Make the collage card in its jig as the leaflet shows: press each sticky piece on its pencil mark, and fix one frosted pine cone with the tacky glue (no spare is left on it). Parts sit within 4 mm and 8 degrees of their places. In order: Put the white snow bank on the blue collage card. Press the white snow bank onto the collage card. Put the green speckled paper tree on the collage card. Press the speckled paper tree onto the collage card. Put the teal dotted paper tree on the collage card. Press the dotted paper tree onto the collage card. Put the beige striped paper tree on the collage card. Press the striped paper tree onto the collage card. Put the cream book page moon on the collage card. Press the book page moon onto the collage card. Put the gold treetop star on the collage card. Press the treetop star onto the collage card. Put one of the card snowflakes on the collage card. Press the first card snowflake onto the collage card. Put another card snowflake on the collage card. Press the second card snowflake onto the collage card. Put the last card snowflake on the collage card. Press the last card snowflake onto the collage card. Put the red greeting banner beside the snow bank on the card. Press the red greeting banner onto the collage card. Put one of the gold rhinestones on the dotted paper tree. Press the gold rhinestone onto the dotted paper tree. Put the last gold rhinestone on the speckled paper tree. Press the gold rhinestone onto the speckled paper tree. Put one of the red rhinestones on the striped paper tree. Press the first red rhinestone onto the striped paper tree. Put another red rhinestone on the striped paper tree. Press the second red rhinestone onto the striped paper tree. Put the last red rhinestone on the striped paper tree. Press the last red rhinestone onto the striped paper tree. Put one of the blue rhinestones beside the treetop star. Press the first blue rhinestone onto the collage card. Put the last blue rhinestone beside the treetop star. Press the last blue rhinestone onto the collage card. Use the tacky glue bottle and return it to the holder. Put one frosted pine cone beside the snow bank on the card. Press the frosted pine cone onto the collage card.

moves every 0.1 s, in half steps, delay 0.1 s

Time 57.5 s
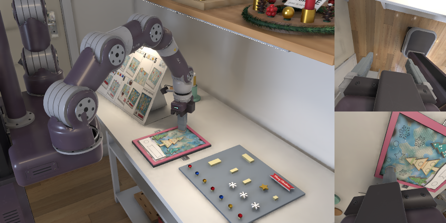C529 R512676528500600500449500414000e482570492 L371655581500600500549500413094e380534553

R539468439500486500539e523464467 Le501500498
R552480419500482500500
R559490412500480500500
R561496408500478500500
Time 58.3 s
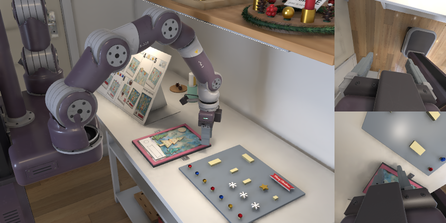C529 R533671496500600500474500403039e494562474 L371655581500600500549499413094e380534553

R562500406501474498500
R562500406499474497500
R561498408499476497500
R560498410498476499500
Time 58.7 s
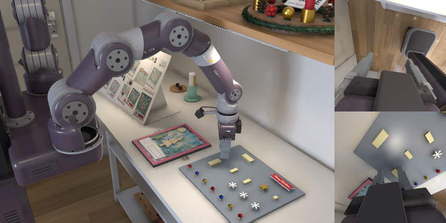C529 R546671476500600501493501400039e501563462 L371654581500600500549500413094e380534553

R561498408498476499500
R561500408499478497500
R561500408499478497500
R558500413498482499500
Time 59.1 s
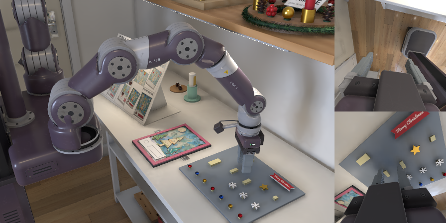C529 R558671457500600501510501400039e507567450 L371654581500600500549500413094e380534553

R552500424498486499500
R540502442499490497500
R523502463
R510500483
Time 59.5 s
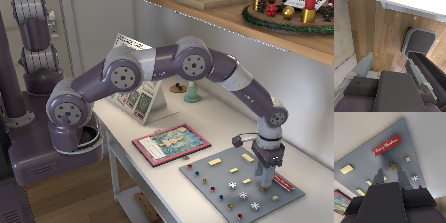C529 R568672443500600500519500402039e512573441 L371654581500600500549500413094e380534553

hold
hold
R498508499
R499516497
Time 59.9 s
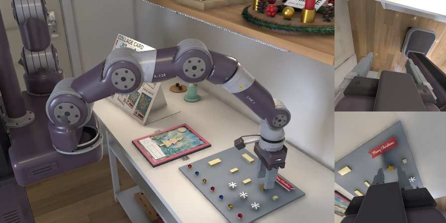C529 R569672442500600500519500402039e513574440 L371654581500600500549500413094e380534553

R499520497
R498516499
R497510501
R498506499
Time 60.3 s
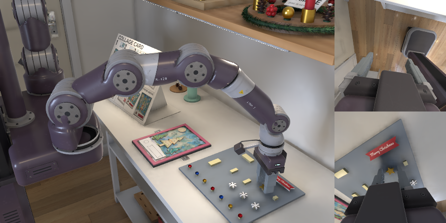C529 R569676441500600500519500402039e513577440 L371654581500600500549500413094e380534553

hold
hold
R498498499500500500461
hold
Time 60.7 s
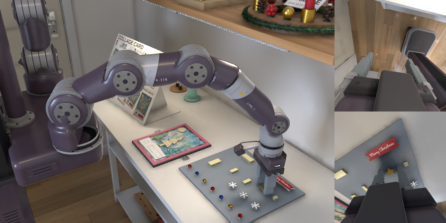C529 R569677441500600500519500402036e514578440 L371654581500600500549500413094e380534553

hold
hold
hold
hold
R496484503
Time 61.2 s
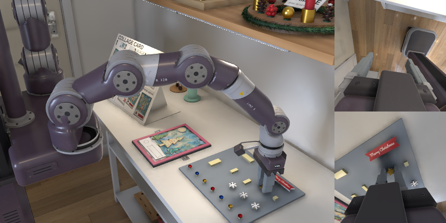C529 R569677441500600500519500402024e514578440 L371654581500600500549500413094e380534553

R492470509
R475468532
R456474558
R442484578
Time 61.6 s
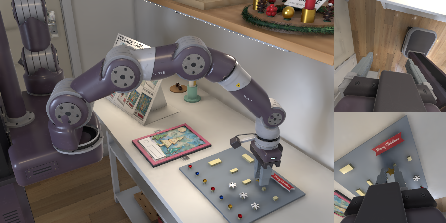C529 R566672446501600500519500402024e512573442 L371654581500600500549500413094e380534553

R438492587
R435496587
R435498587
R435498587
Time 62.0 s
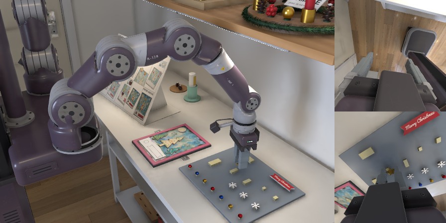C529 R553670464501600499519499402024e506565452 L371655581500600500549500413094e380534553

R434498589
R434498589
R434500589501502503500
R435498587
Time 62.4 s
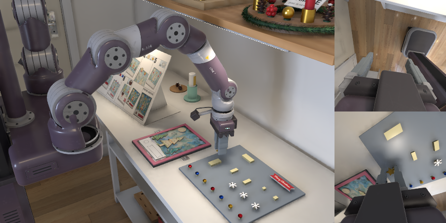C529 R540670483501600499519499402024e499561464 L371655581500600500549500413094e380534553

R435498587
R435500587
R435500587
R438502582
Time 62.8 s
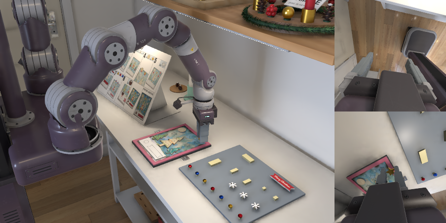C529 R527670502501600499519499402024e492561475 L371655581500600500549500413094e380534553

R444504574
R462512552
R477516528
R490510510
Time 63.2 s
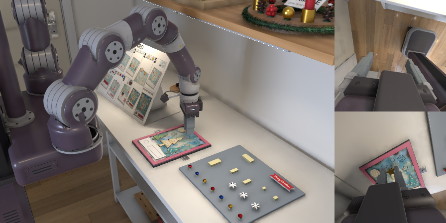C529 R517672516500600499519499402024e485562484 L371655581500600500549500413094e380534553

R496502503
hold
hold
R499508497500498500500
R499516497
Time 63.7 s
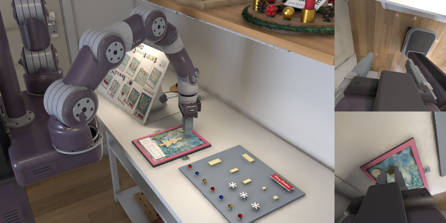C529 R516673517500600500519500402024e485564485 L371655581500600500549500413094e380534553

R499520497
R499516497
R497512496
R499506497
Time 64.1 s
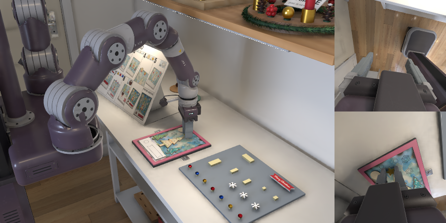C529 R516677517500600500519500402024e486566486 L371655581500600500549500413094e380534553

R499502497
R499500497500500500510
R499500497500500500506
R501496498
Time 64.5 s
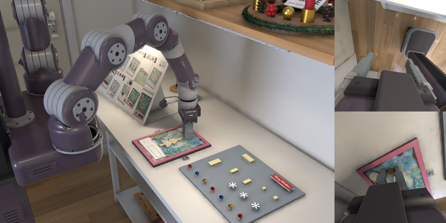C529 R516678517500600500519500402034e486567487 L371655581500600500549500413094e380534553

R499490497
R499486497
R499488497
hold
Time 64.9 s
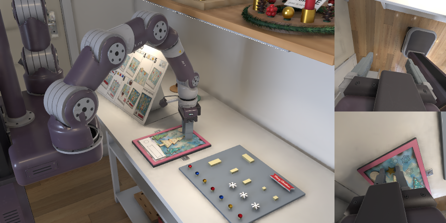C529 R516677517500600500519500402030e485566486 L371655581500600500549500413094e380534553

hold
R499498497500500500470
hold
hold
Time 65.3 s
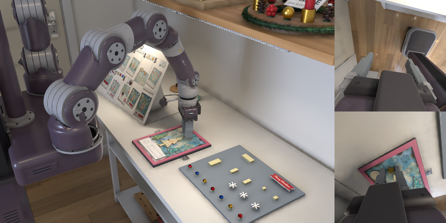C529 R516676517500600500519500402015e485566486 L371655581500600500549500413094e380534553

hold
hold
R499502497
R499506497
R499508497
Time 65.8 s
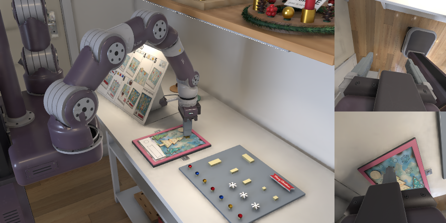C529 R516676517500600500519500402000e485566486 L371655581500600500549500413094e380534553

R499508497
hold
hold
hold
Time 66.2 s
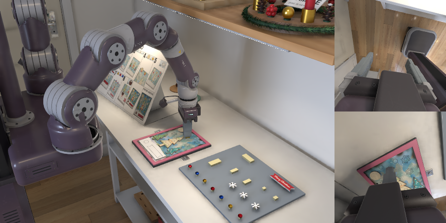C529 R516677517500600500519500402000e486567486 L371655581500600500549500413094e380534553

R499490497
R503476490
R515466465502496501500
R526468437502492501536
R535480414500490500500
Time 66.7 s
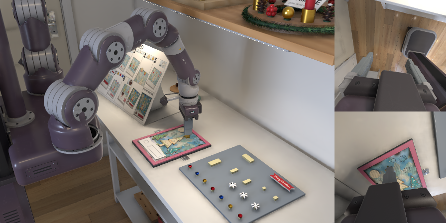C529 R518674514500600500520500402000e486563484 L371655581500600500549500413094e380534553

R540490405498488499500
R541496399498488499500
R541498399500486500500
R542500400500486500500
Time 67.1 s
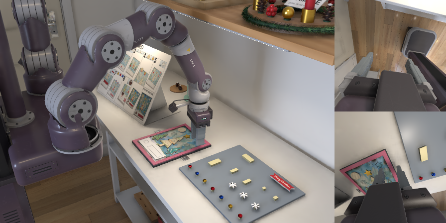C529 R525671495500600500529500404036e491558473 L371655581500600500549500413094e380534553

R541502399498486499500
R542500400498486499500
R542498402498486499500
R542500400499488497500
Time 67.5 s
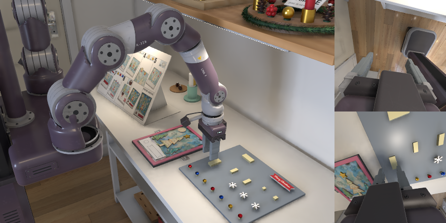C529 R534671475499600501538501408036e497558460 L371655581500600500549500413094e380534553

R541500402499488497500
R539500407498490499500
R535500414498492499500
R527500435498494499500
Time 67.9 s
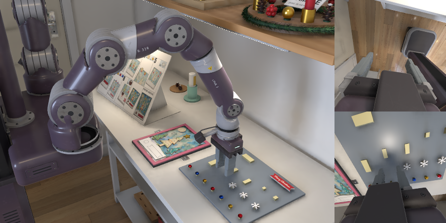C529 R542671454500600501546501411036e501559447 L371654581500600500549500413094e380534553

R517498457
R508498477
hold
hold
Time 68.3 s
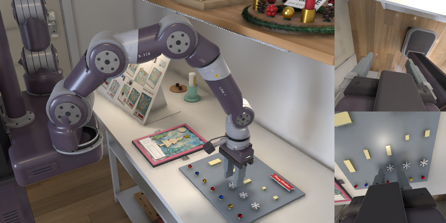C529 R546672445500600500549500413036e503560441 L371654581500600500549500413094e380534553

hold
R500508500
R499518502500502500500
R499520502
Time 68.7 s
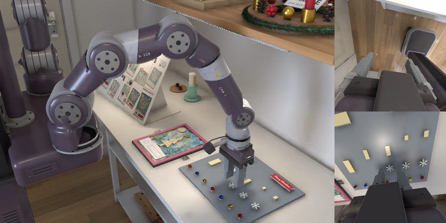C529 R546672444500600500549500413036e504561442 L371654581500600500549500413094e380534553

R498516499
R498512499
R498506499
R500502500
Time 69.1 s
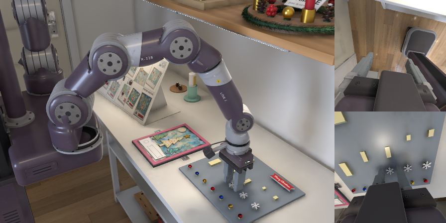C529 R546676444500600500548500412036e505563442 L371654581500600500549500413094e380534553

hold
R498500499
R498500499500500500464
hold
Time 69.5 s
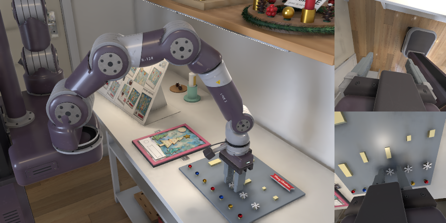C529 R546677445500600500548500412036e505564442 L371654581500600500549500413094e380534553

hold
hold
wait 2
R497484501
R494470506
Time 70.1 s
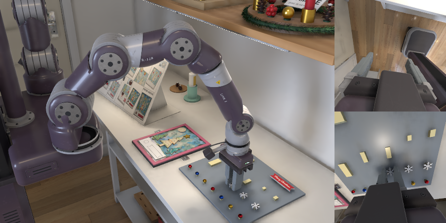C529 R546677445500600500548500412021e505564442 L371654581500600500549500413094e380534553

R481468530
R464476560
R455484580
R450492589
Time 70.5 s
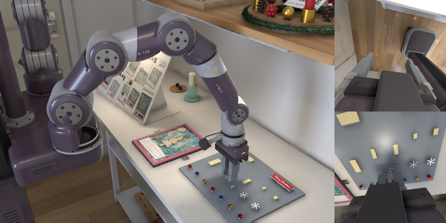C529 R542671451500600500548499412021e502559446 L371654581500600500549500413094e380534553

R446496591
R446498591
R446498591
R446500591
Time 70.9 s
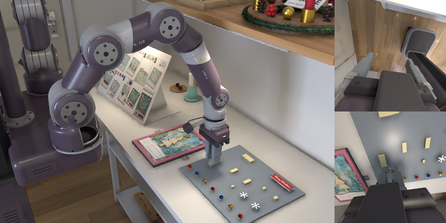C529 R532670471501600499548499412021e496556458 L371654581500600500549500413094e380534553

R448500592
R448500592
R449498591
R448498592
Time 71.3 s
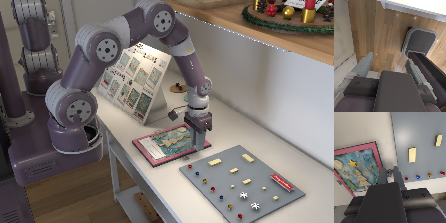C529 R521670490501600499548499412021e489556470 L371655581500600500549500413094e380534553

R446500591
R447502590
R450502584
R457506577
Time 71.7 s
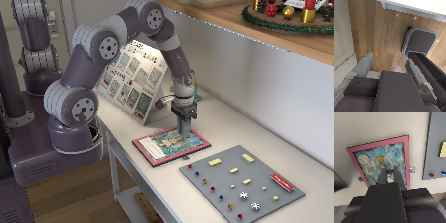C529 R511670510501600499548499412021e482558482 L371655581500600500549500413094e380534553

R470512554502498501500
R481516530
R491510511
hold
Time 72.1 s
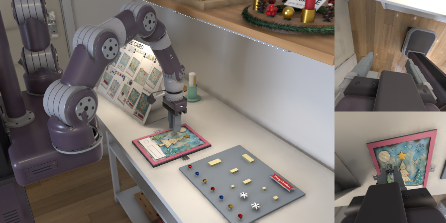C529 R504673522500600499549499413021e478562489 L371655581500600500549500413094e380534553

hold
hold
hold
R501508498
R501516498
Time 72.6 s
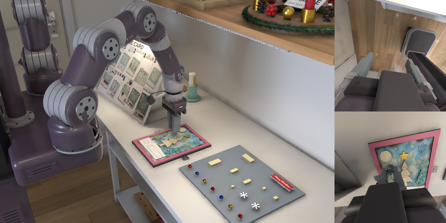C529 R504673523500600500549500413021e478562489 L371655581500600500549500413094e380534553

R499518497
R499516497
R499512497
R499506497
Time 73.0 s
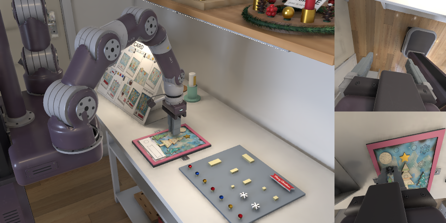C529 R504677523500600500549500413021e478565490 L371655581500600500549500413094e380534553

R500502500
R498500499500500500510
R499498497500500500506
R499498497
